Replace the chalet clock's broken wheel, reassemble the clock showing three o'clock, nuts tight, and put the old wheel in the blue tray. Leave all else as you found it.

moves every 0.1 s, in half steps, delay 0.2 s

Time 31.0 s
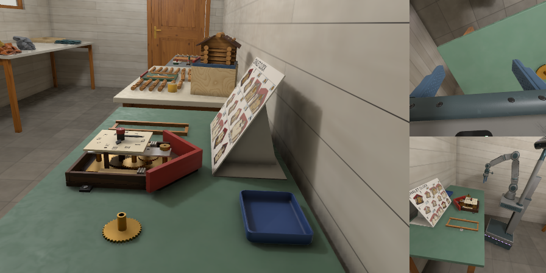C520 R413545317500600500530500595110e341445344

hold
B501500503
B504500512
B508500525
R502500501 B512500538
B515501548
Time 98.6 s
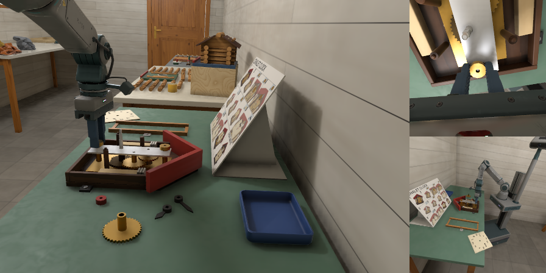C520 R436578431500600499498499400024e426484351

R498496499503388500500
R500496497500386500500e519542482
R500496497500394500500
R500496497500434500500
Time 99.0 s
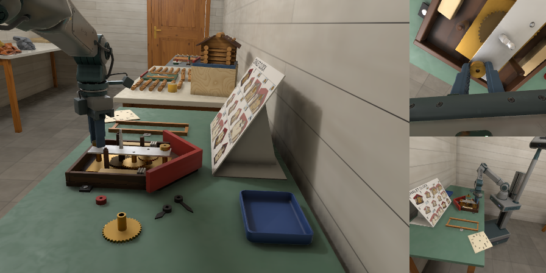C520 R435578431500600500573500432024e430492347

R500496497500476500500
hold
hold
R500496497500502500515
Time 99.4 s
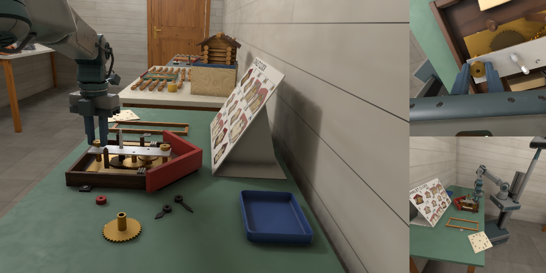C520 R435578431500600500597500477024e433498345

hold
hold
R500500500
R500502500500508500500
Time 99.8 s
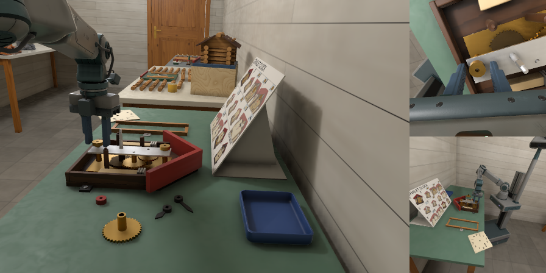C520 R436577431500600500597500477039e433498345

R500500500500546500500
R499500502500588500500e489474509
R499500502500610500500
R498500499500612503500
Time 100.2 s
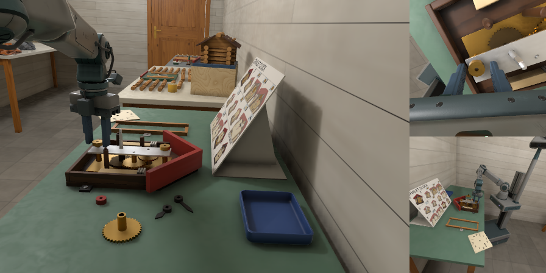C520 R436577430500600500596500471039e432496346

R500498500500612503500e481460513
R500500500500614500500
R500500500500614500500e479460518
R499500502499612502500
